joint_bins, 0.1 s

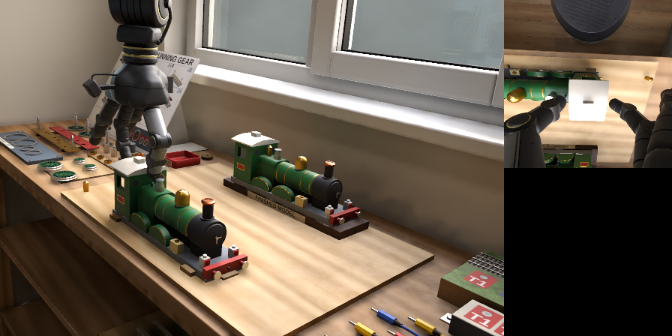R joints 25 29 43 133 -39 30 -53, 505 107 124, 0 2 -100, -22 97 2, 77, tips 0 -51 176, 30 122 159, 0 49 178, -30 122 159. Torso joints 478. Camera 260 -745 397, 47 83 -30, 88 -47 7

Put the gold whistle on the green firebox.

131 126 132 127 134 131 127 130 128 128 128 128 129 128 128 128 128 128 128 128 128
